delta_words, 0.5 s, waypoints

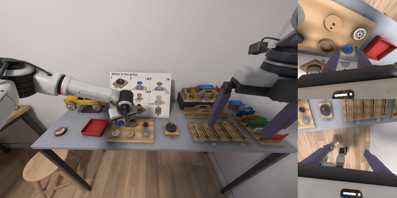R 256 231 188, 0 100 0, 96 0 -27, 128. L -170 463 417, -29 90 33, -86 -10 -49, 57. Base. Camera 502, 0 57 82, 100 0 0

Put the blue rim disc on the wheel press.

R right 0 L left 3 down 8 away 3 tipaway 0 close 26 B500500500
